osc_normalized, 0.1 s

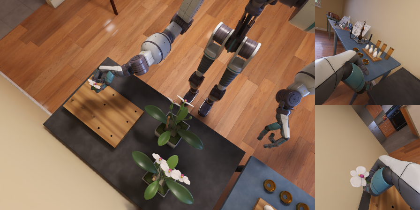R 655 -432 245, 96 1 -28, 0 -100 -3, 0, tips 21 44 153, 24 71 154, 9 56 79. L 341 426 133, 74 -27 -62, -35 -94 -1, 12, tips 21 -35 153, 23 -81 155, 9 -54 93. Base. Camera 786 56 1147, -26 -19 -95, -59 81 0

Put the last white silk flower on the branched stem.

[-0.076, 0.064, 0.100, -0.001, -0.007, 0.002, 1.00, 0.000, 0.000, 0.000, 0.000, 0.000, 0.000, 0.000, 0.000, 0.000, 0.000, 0.000, 0.000, 0.000, 0.000, 0.000, 0.80, 0.000, 0.000, 0.000, 0.000, 0.000, 0.000, 0.000, 0.000, 0.000, 0.000, 0.000, 0.000]
